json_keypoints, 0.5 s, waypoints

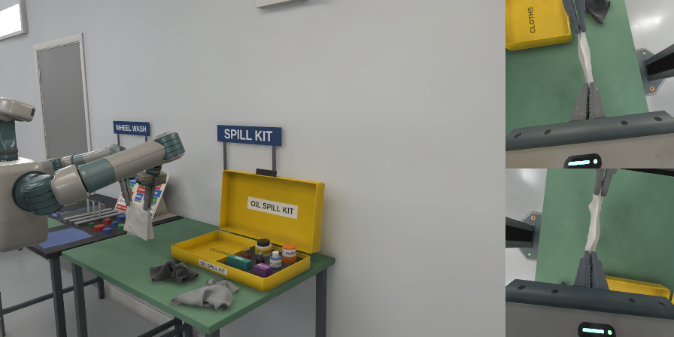R 592 -15 226, -7 25 -97, 100 2 -7, 3. L 592 133 224, -7 -42 -91, -100 3 6, 4. Base. Camera -456 -1611 697, 73 66 -16, 67 -74 -1
{"right": {"points": [600.2, -45.4, 342.1, 580.3, -15.6, 227.0, 603.6, -15.1, 225.5]}, "left": {"points": [600.1, 182.9, 332.4, 580.3, 133.0, 224.4, 604.0, 132.4, 223.0]}, "base": [0.0, 0.0, 0.000]}

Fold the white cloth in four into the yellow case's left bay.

{"right": {"points": [607.2, -54.6, 338.8, 587.7, -23.6, 224.0, 608.6, -23.2, 222.5]}, "left": {"points": [605.7, 174.4, 330.6, 586.2, 125.1, 222.3, 609.9, 124.4, 220.9]}, "base": [49.7, -54.2, -0.002]}
